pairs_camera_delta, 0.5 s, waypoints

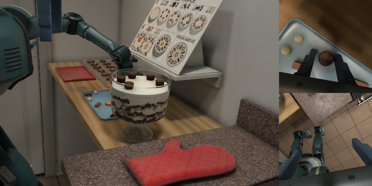R -177 -128 574, -7 93 35, 10 36 -93, 110. L -35 1 1327, 19 79 59, 75 28 -60, 41. Camera 487, 7 -94 -35

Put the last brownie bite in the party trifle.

L: position x=+0 y=+0 z=+0 rotation rx=+0.0 ry=+0.0 rz=-0.1 grip=-9
